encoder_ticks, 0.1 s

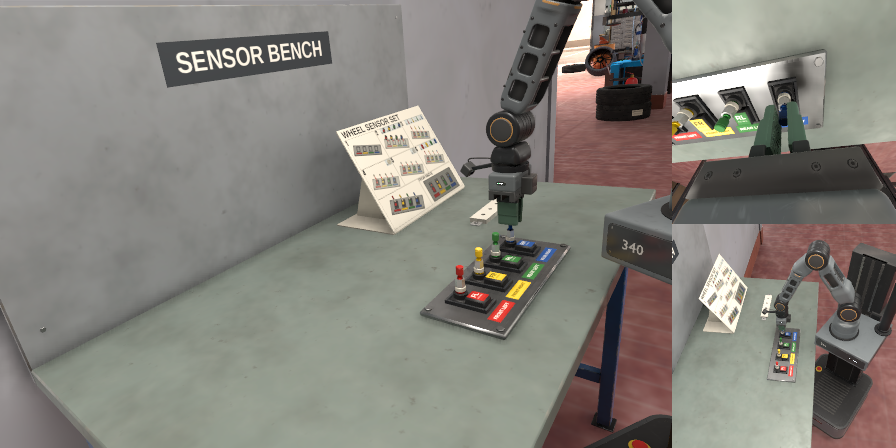R joints 67 28 130 1 22 -7, 193 -310 82, 0 1 -100, -87 -50 0, 12. Torso joints 545. Base. Camera 794 404 435, -28 -90 -34, -93 34 -13
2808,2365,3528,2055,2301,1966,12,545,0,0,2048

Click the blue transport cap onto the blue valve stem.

2808,2376,3526,2055,2292,1966,0,545,0,0,2048
